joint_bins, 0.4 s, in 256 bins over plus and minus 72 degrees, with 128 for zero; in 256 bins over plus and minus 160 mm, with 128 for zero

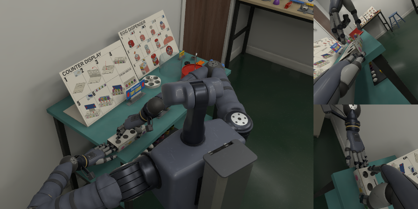R joints 97 28 -103 124 59 -58 52, 421 18 873, 7 -7 -100, 60 80 -2, 65, tips 15 35 124, 23 118 119, 4 114 124, -9 34 65, -20 34 60. L joints 37 65 -62 110 111 -33 -59, 439 167 753, 11 -32 -94, -30 89 -34, 30, tips 55 -104 74, 27 -143 97, 5 -154 101, -17 -145 97, -40 -123 85. Torso joints 594. Base. Camera -496 493 1914, 65 -42 -64, -54 -84 1

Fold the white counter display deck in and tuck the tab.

128 112 127 136 113 94 165 172 128 128 128 128 128 128 128 128 128 128 128 128 128 128 128 128 128 128 128 128 128 128 40 128 128 128 128 128 128 127 129 128 128 128 128 128 128 128 128 128 128 128
